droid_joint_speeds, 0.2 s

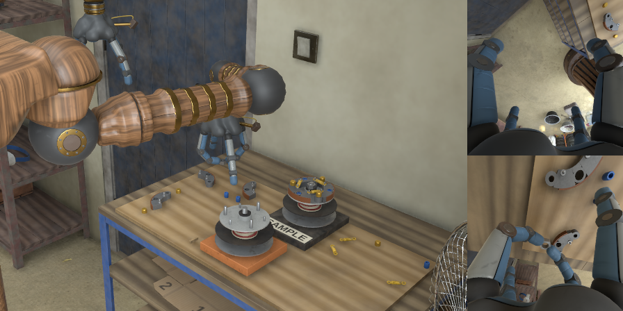R joints 33 92 -104 82 93 -77 -87, 785 -175 59, 0 0 -100, -72 70 -1, 15, tips 0 -17 162, 122 0 175, 0 18 162, -125 0 173. L joints 45 101 -78 103 -77 99 -30, 664 188 312, 0 0 -100, 0 -100 0, 195, tips 0 110 179, 110 0 179, 0 -110 179, -110 0 179. Torso joints 294. Camera -689 -1043 900, 79 44 -43, 50 -87 2

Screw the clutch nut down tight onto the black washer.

[0.46, 0.13, 0.10, 0.66, -0.04, -0.09, -0.39, 1.00, 0.000, 0.000, 0.000, -0.005, 0.000, 0.001, 0.000, 0.000, 0.000, 0.015, 0.000, 0.010, 0.00, 0.00, 0.00, -0.01, 0.00, 0.00, -0.01, 0.00, 0.000, 0.000, 0.000, 0.000, 0.000, 0.000, 0.000, 0.000, 0.000, 0.000, 0.000, 0.000, 0.002]
